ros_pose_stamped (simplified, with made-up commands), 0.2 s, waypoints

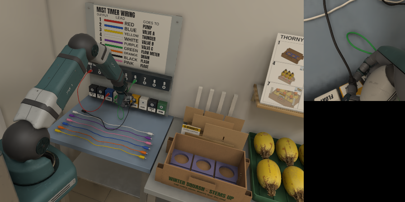R 730 94 79, 73 -40 -56, -18 68 -71, 3, tips 19 33 107, 18 57 108, 7 45 62. Camera -190 -500 779, 76 39 -52, 50 -86 9
pose: {position: {x: 0.7305, y: 0.0935, z: 0.0791}, orientation: {x: -0.233, y: 0.851, z: -0.325, w: 0.340}}
gripper: {position: 0.0025}
thumb: {thumb_x: 0.0187, thumb_y: 0.0335, thumb_z: 0.1072}
index: {index_x: 0.0184, index_y: 0.0572, index_z: 0.1080}
middle: {middle_x: 0.0067, middle_y: 0.0449, middle_z: 0.0623}

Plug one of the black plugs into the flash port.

pose: {position: {x: 0.7341, y: 0.0950, z: 0.0793}, orientation: {x: -0.232, y: 0.850, z: -0.327, w: 0.341}}
gripper: {position: 0.0000}
thumb: {thumb_x: 0.0187, thumb_y: 0.0465, thumb_z: 0.1001}
index: {index_x: 0.0204, index_y: 0.0452, index_z: 0.1020}
middle: {middle_x: 0.0067, middle_y: 0.0459, middle_z: 0.0613}
